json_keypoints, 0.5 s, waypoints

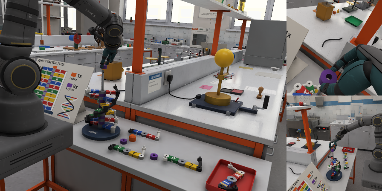R 472 33 314, -9 41 -91, 98 19 -1, 12, tips 13 21 104, 13 55 105, 6 37 53. Base. Camera -341 -646 487, 83 49 -27, 52 -85 7
{"arm": {"points": [483.0, -16.2, 423.0, 456.0, 30.0, 314.4, 487.8, 36.1, 314.0], "thumb": [12.6, 21.3, 104.3], "index": [13.4, 55.1, 105.2], "middle": [5.6, 37.4, 52.8]}, "base": [0.0, 0.0, 0.000]}

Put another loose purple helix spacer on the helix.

{"arm": {"points": [483.0, -15.5, 377.9, 461.3, 32.1, 269.4, 480.9, 35.9, 269.0], "thumb": [15.5, 37.3, 99.3], "index": [15.5, 39.1, 100.0], "middle": [5.7, 37.4, 52.7]}}
